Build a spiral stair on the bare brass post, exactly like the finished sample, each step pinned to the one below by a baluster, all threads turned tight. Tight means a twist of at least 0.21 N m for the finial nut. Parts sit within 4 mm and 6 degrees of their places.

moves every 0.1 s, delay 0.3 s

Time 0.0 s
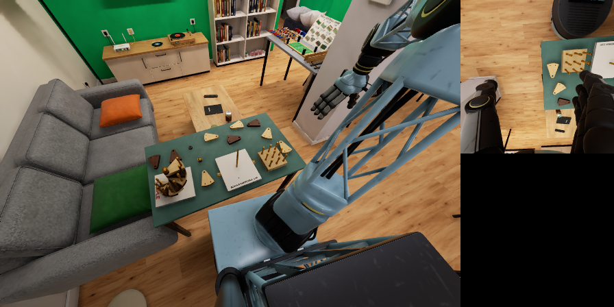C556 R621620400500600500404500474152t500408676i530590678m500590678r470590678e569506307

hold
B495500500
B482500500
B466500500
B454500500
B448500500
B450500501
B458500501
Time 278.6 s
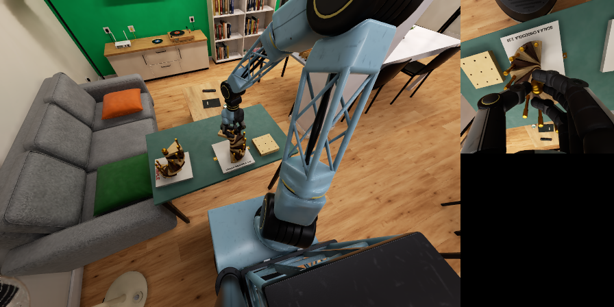C556 R499663399500600501400500500019t500477675i530499670m500519677r470498669e545511332

R500501502500549500500
R500501502500549500500
R501501502500549499500
R501501502500550499500
R501501502500550500500
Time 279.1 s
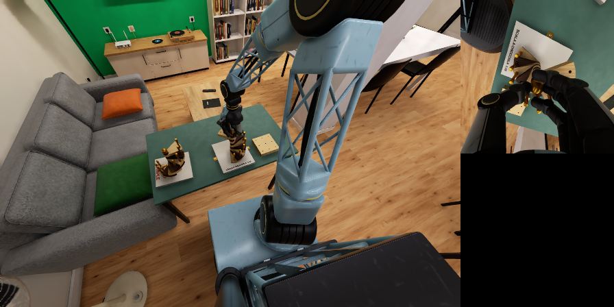C556 R499663399501600500437500577019t500477675i530499670m500519677r470498669e536510330

R501501502500549500500e491500499
R501501501501549500500
R501502501500549500500
R501501501500549500500
R501501501500549500500
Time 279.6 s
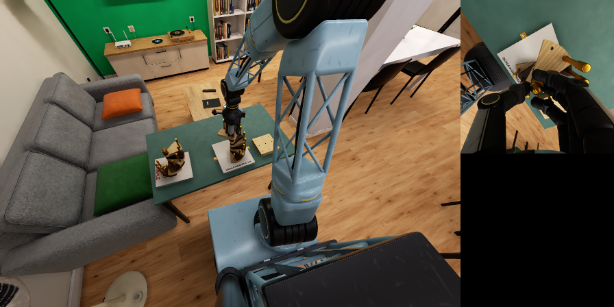C556 R499663399501600499520501598019t500477675i530499670m500519677r470498669e529510328

R501501501500549499500
R501501501500549500500
R501502501500549500500
R501501500500549500500
R501501500500549500500
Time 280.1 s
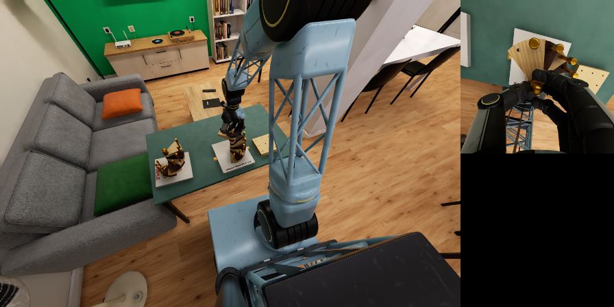C556 R499663399501600498588500547019t500477675i530499670m500519677r470498669e523509326

R501501500500549500500
R501501500500549500500e490501498
R500502500500549500500
R500501500500546500500
R500501500500533500500
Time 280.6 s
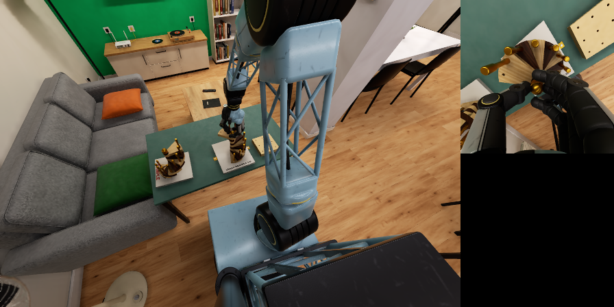C556 R499663399499600498592500462019t500477675i530499670m500519677r470498669e517509324

R500502501500519500500
R501501501500512500500
R501501501500511500500
R500501501500511500500
R500501501500511500500
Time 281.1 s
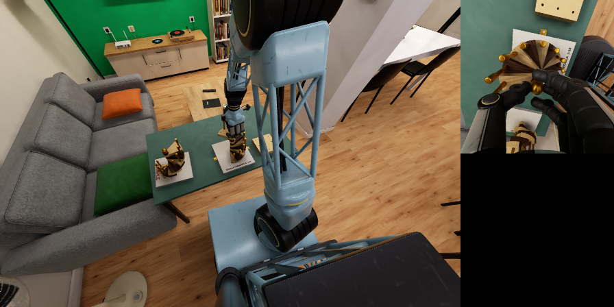C556 R499664399498600499549500413019t500477675i530499670m500519677r470498669e513510322

R500501501500511500500
R500501500500511500500
R501502500500511500500
R501502500500511500500e485503498
R500502500500512500500e474505495
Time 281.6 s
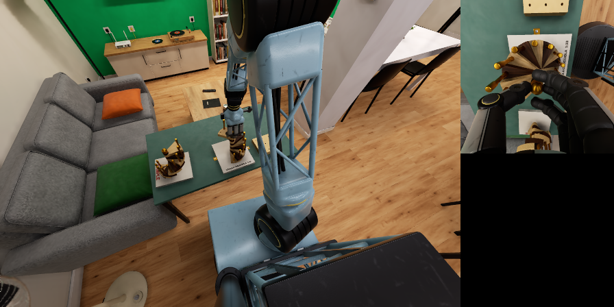C556 R499664399498600499530500405019t500477675i530499670m500519677r470498669e511510322

R500502500500512499500e469507493
R501501501500512499500e468508493
R501501501500512500500e467510493
R500502500500512500500e466511493
R501501500500512499500e465513493
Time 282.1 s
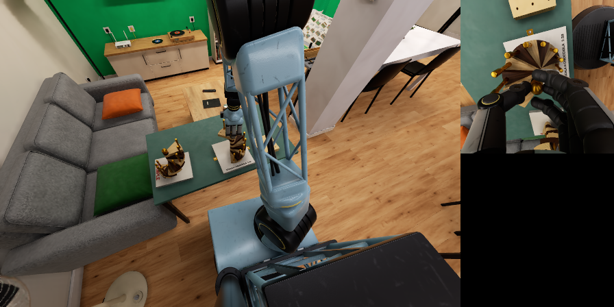C556 R499664399498600499509500400019t500477675i530499670m500519677r470498669e503511319

R501501501500512499500e463514493
R501501500500512500500e462517493
R501501500500512500500e459520493
R501501500500513499500e455525492
R500501500500514499500e450531492
